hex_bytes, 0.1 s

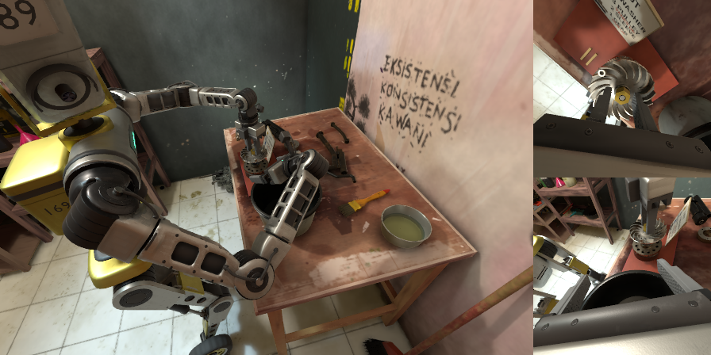R -43 507 573, -58 55 60, 72 0 70, 110. L -102 564 756, 0 100 0, 75 0 -66, 34. Base. Camera 1474, -6 69 72, 100 9 0

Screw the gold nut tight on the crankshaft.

8008008008008008000007FF7FF8067FF7FF570B12800800800
